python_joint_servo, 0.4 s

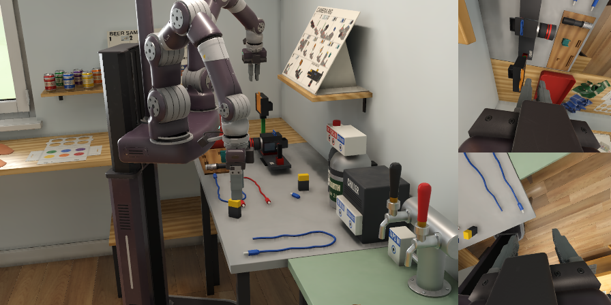R joints 38 -1 44 108 0 29 -45, 292 -366 229, 0 0 -100, 12 -99 0, 71. L joints 63 5 18 103 -13 47 -124, 204 544 362, -7 20 -98, -94 -34 0, 15. Torso joints 738. Base. Camera 541 -1657 766, -19 93 -31, 98 19 -4
right.servo_j([0.662, -0.011, 0.770, 1.877, 0.007, 0.512, -0.789])
right.gripper.move(0.071)
left.servo_j([1.093, 0.084, 0.317, 1.794, -0.220, 0.812, -2.173])
left.gripper.move(0.015)
torso.move(0.738)
base.move(0.000, 0.000, 0.000)

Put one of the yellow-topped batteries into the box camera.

right.servo_j([0.661, -0.012, 0.770, 1.878, 0.007, 0.512, -0.789])
left.servo_j([1.094, 0.086, 0.317, 1.793, -0.220, 0.811, -2.173])
base.move(-0.016, -0.112, -0.001)
